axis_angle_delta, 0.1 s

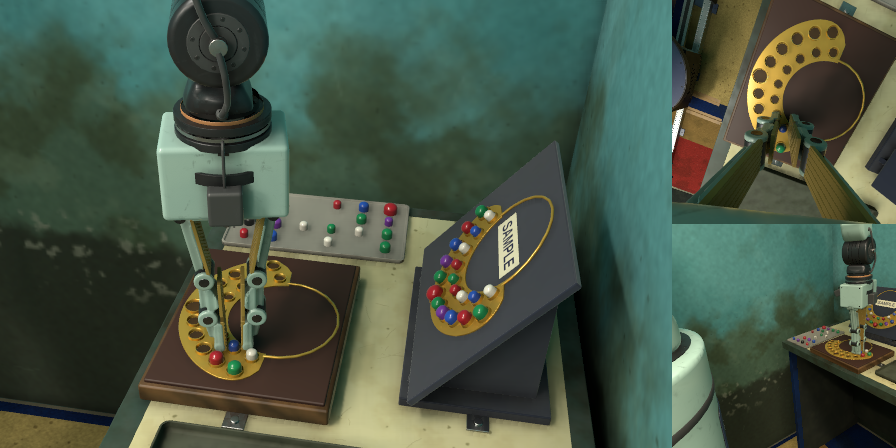R 738 183 55, 0 0 -100, 97 26 0, 16. Camera 933 -467 639, -11 83 -55, 99 15 3

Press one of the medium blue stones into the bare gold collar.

position: 0.0 0.0 1.0; rotation: 0.84 -0.36 0.41 0.1
